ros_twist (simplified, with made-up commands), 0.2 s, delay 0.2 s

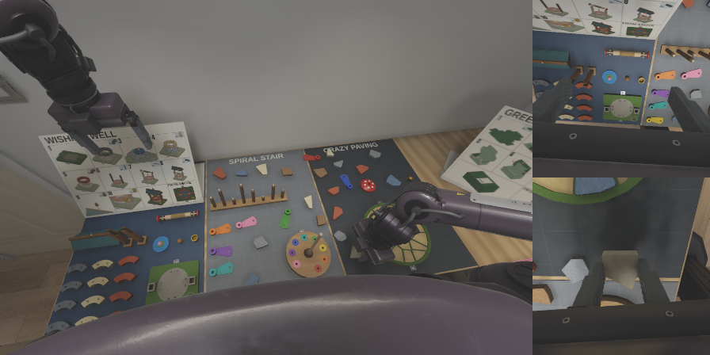R 250 -313 55, 0 0 -100, -99 -12 0, 37. L 497 279 346, 0 0 -100, 0 -100 0, 110. Base. Head -8 56. Camera 125 -10 703, 55 -8 -83, -14 -99 0

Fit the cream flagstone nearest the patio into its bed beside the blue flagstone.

right_twist: {linear: {x: 0.069, y: -0.087, z: 0.004}, angular: {x: 0.00, y: 0.00, z: -1.63}}
right_gripper: {position: 0.027}
left_twist: {linear: {x: 0.000, y: 0.000, z: 0.000}, angular: {x: 0.00, y: 0.00, z: 0.00}}
left_gripper: {position: 0.110}
cmd_vel: {linear: {x: 0.000, y: 0.000}, angular: {z: 0.00}}
head: {pan: 0.00, tilt: 0.00}
